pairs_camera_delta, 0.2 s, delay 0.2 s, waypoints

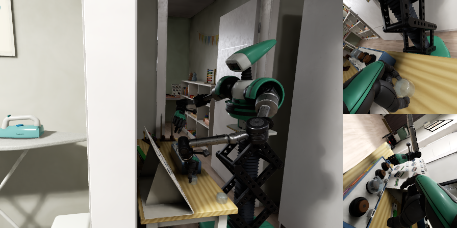R 38 109 1500, -36 93 -9, 21 -2 -98, 53, tips 15 0 124, 15 93 125, 6 43 74, -10 40 66, -21 39 60. L 107 317 1191, -3 98 18, -43 15 -89, 28, tips 15 -16 124, 16 -73 125, 6 -44 67, -10 -40 59, -21 -39 54. Base. Camera 549, 3 -98 -18

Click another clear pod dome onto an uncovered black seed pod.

R: position x=-15 y=-14 z=+21 rotation rx=-7.6 ry=+14.9 rz=+6.7 grip=-1 thumb thumb_x=+0 thumb_y=+1 thumb_z=+0 index index_x=+0 index_y=+0 index_z=+0 middle middle_x=+0 middle_y=+0 middle_z=+0 ring ring_x=+0 ring_y=+0 ring_z=+0 little little_x=+0 little_y=+0 little_z=+0 | L: position x=+0 y=+0 z=+0 grip=-15 thumb thumb_x=+1 thumb_y=-17 thumb_z=-3 index index_x=+2 index_y=+17 index_z=-4 middle middle_x=+0 middle_y=+0 middle_z=-3 ring ring_x=+0 ring_y=-1 ring_z=-3 little little_x=+0 little_y=-1 little_z=-2 | base forward=+0 left=+0 turn_left=+0.0
